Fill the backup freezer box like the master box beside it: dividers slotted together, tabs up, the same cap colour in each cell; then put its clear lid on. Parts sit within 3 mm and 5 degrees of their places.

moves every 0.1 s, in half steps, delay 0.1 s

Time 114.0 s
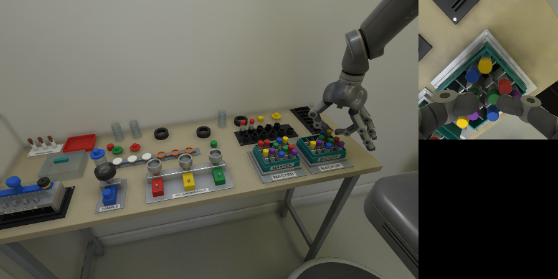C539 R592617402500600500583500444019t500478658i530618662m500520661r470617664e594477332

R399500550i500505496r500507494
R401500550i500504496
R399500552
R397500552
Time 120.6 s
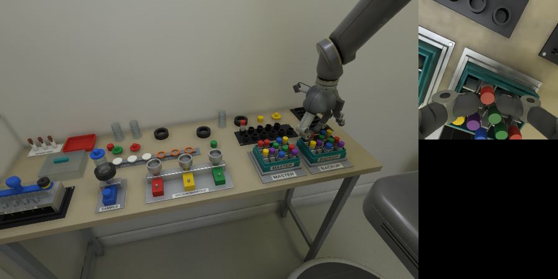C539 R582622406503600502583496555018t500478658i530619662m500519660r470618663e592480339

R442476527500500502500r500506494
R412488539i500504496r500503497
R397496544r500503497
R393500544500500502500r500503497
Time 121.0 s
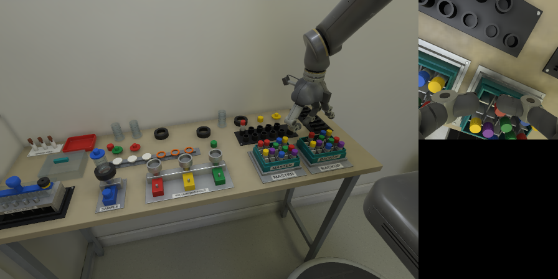C539 R570617411502600501583497555019t500478658i530623658m500520660r470619662e588482339

R395500544r500507494
R397500546500500504500r500507494
R395502544r500505496
R399506544500500504500r500503497
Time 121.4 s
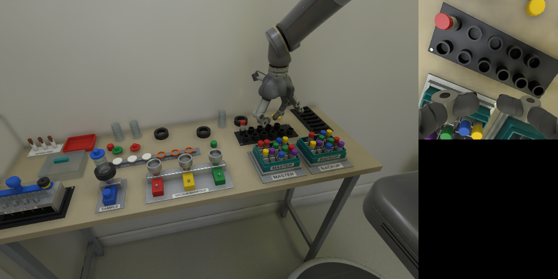C539 R546617421502600501583498555019t500478658i530624657m500520660r470622659e575491345

R414516537r500501499
R436524528500500502500
R467526516
R492524506
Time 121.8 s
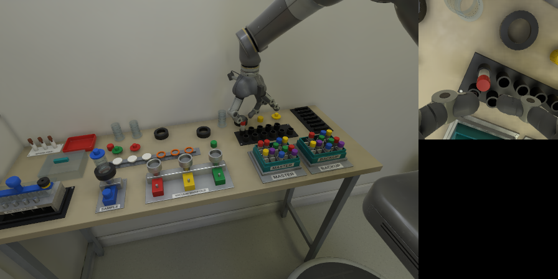C539 R527620429501600500583499555019t500478658i530624657m500520660r470625657e565502352

R502514500
R502504500
hold
hold
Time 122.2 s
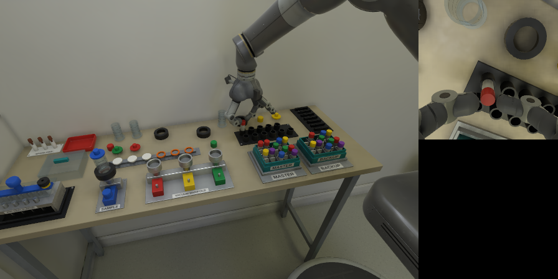C539 R526623430500600500583500555019t500478658i530624657m500520660r470625657e563504353

Rt500504500m500495500
R504498500t500505500
Rt500505500m500495500
Rt500504500m500495500
Rt500499499m500498498
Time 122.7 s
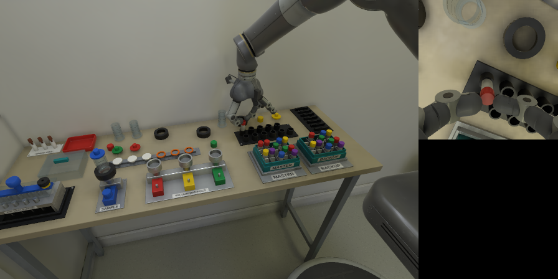C539 R526623430500600500583500555011t500481658i530624657m500516661r470625657e564504353

Rt500501498i500495504m500495496r500496503
Ri500493506r500493506
R500498500t500503498i500492506m500495498r500493506
R500482500i500492506r500492506
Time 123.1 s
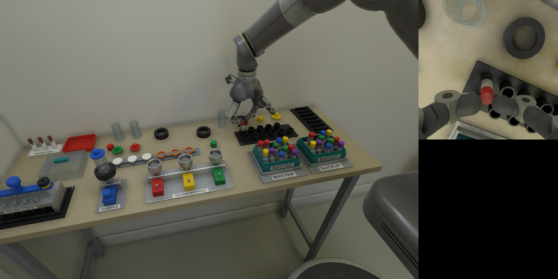C539 R526623430500600500583500555011t500480658i530621660m500514659r470621660e564504353

R502460500i500492506r500492506
R506442496500496500500i500492505r500492506
R517434491500492500500i500492505r500492505
R545436479500480500500i500492505
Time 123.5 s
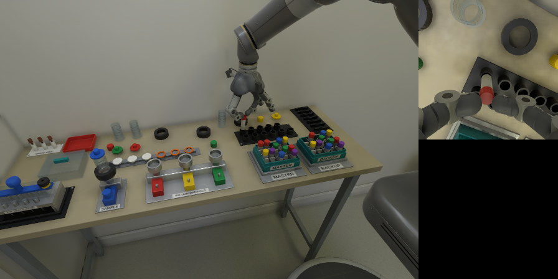C539 R527616430500600500583500556010t500480658i530611667m500514660r470612667e566500351

R574444464498468500500
R595464456498460500500i500494503r500496502
R601484452498456500500r500495503
R601496450498454498500
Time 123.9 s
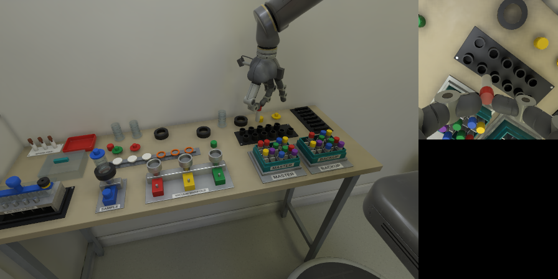C539 R541604423499600500568500573010t500480658i530603672m500514660r470605671e580487344

R603500450500454498500
R603502450500454498500
R599504452498456498500
R576508462498466498500
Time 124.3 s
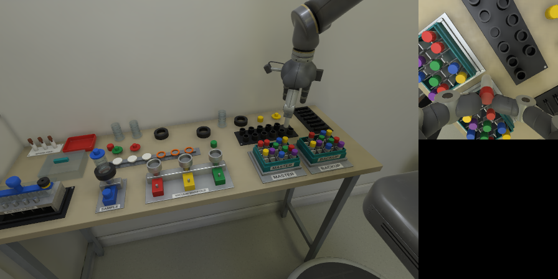C539 R564604411499600501538499592010t500480658i530600673m500514660r470601674e598478337

R554512475498476498500
R527508488
hold
R500500500
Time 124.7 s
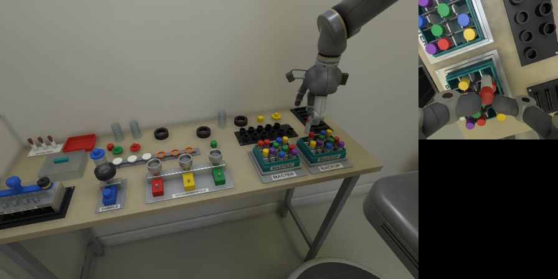C539 R577605405500600500520500598010t500480658i530600673m500514660r470601674e606475333

R500500500500500500500
hold
R500502500
R500512500502500498500
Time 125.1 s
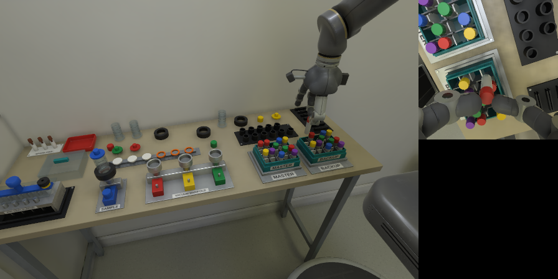C539 R577605405500600500520500598010t500480658i530600673m500514660r470601674e606475333

R502522498502500496500
R502526498
R500526500
R500526500e479506509
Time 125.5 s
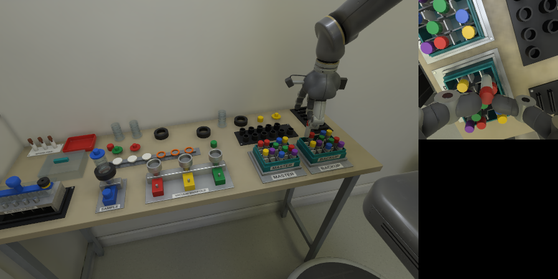C539 R577610405502600501520499598010t500480658i530600673m500514660r470601674e603476335

R500524500
R500528500
R500534500
R500536500
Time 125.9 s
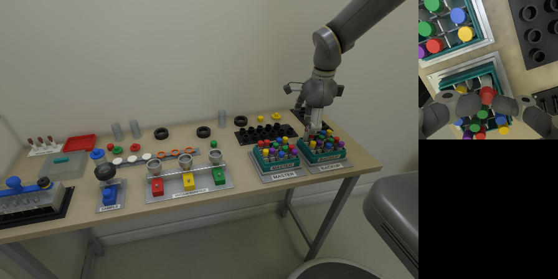C539 R577615405502600501520499598010t500480658i530600673m500514660r470601674e599477337

R500532500
R500520500
hold
hold
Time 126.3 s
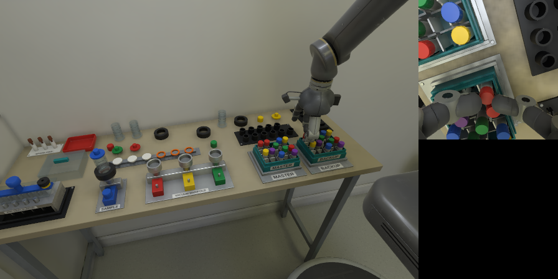C539 R577622405502600501520499598010t500480658i530600673m500514660r470601674e595480341

Rt500503499m500497499
Rt500501500m500499500
Rt500499500m500501500
Rt500497500m500502500
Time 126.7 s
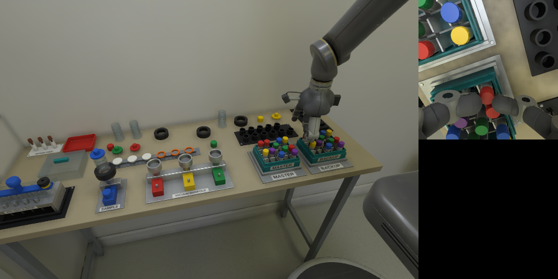C539 R577622405502600501520499598010t500481658i530600673m500514660r470601674e596480341

Rt500496500m500504500
Rt500498500i500510494m500504500r500510494
Ri500517490m500503500r500516490
Ri500518489m500502500r500516489
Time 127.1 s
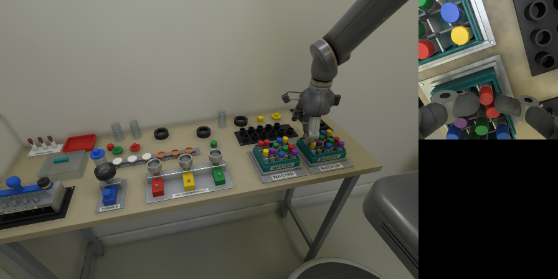C539 R577622405502600501520499598017t500478658i530602672m500518660r470603673e596480341

R502496500i500514490r500513490
R502476500i500508493r500509493
R502450498i500505496r500506495
R508422492
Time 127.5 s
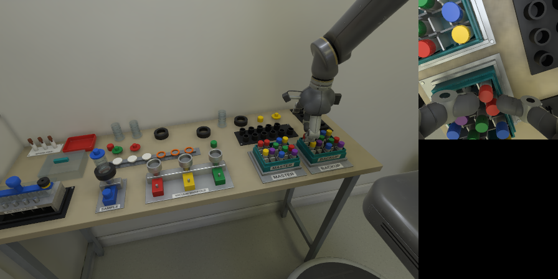C539 R577620405501600501520499598019t500478658i530621660m500519660r470621660e597479340

R517404487500500500500i500501499
R527396482r500501499
R531400480i500501499
R527420482i500503497
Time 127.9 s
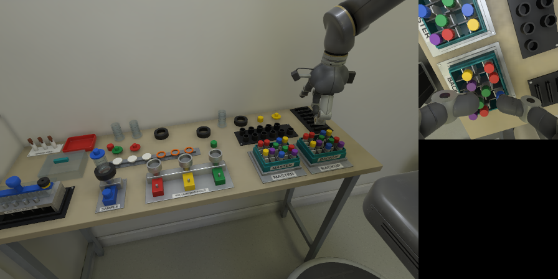C539 R581600403501600502520498598019t500478658i530622660m500520660r470624657e612473328

R519444487i500505496
R510470493
Ri500502498
hold
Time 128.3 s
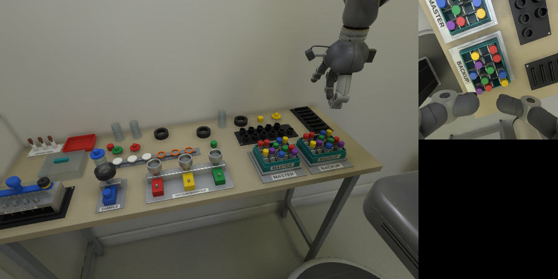C539 R585587399501600502520498598019t500478658i530624657m500520660r470625657e623471320

hold
hold
B500500503
B500500509
